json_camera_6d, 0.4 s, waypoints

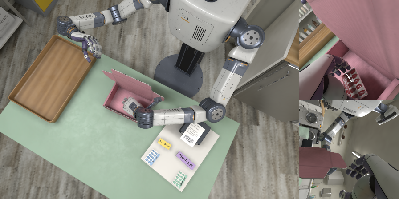R -263 -198 881, 26 97 -2, 89 -25 -38, 40, tips 15 20 124, 21 74 125, 4 75 125, -12 75 122, -27 77 109. L -74 36 1013, 5 18 98, 73 66 -16, 73, tips 16 -3 125, 21 -91 126, 4 -91 125, -13 -91 121, -28 -89 109. Base. Camera 1055, -1 -23 -97
{"right": {"position": [-0.263, -0.198, 0.881], "rotation": [0.376, -0.079, 0.923, 0.889, -0.250, -0.383], "gripper": 0.040, "thumb": [0.015, 0.020, 0.124], "index": [0.021, 0.074, 0.125], "middle": [0.004, 0.075, 0.125], "ring": [-0.012, 0.075, 0.122], "little": [-0.027, 0.077, 0.109]}, "left": {"position": [-0.074, 0.036, 1.013], "rotation": [0.681, -0.726, 0.096, 0.730, 0.665, -0.158], "gripper": 0.073, "thumb": [0.016, -0.003, 0.125], "index": [0.021, -0.091, 0.126], "middle": [0.004, -0.091, 0.125], "ring": [-0.013, -0.091, 0.121], "little": [-0.028, -0.089, 0.109]}, "base": [0.000, 0.000, 0.000]}

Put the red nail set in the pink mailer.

{"right": {"position": [-0.263, -0.198, 0.881], "rotation": [0.376, -0.079, 0.923, 0.889, -0.250, -0.384], "gripper": 0.040, "thumb": [0.015, 0.019, 0.124], "index": [0.021, 0.075, 0.125], "middle": [0.004, 0.075, 0.125], "ring": [-0.012, 0.075, 0.122], "little": [-0.027, 0.077, 0.109]}, "left": {"position": [-0.075, 0.044, 1.052], "rotation": [0.682, -0.725, 0.098, 0.730, 0.665, -0.158], "gripper": 0.058, "thumb": [0.015, -0.012, 0.125], "index": [0.021, -0.086, 0.126], "middle": [0.005, -0.088, 0.125], "ring": [-0.012, -0.088, 0.121], "little": [-0.028, -0.089, 0.109]}, "base": [0.000, 0.000, 0.000]}
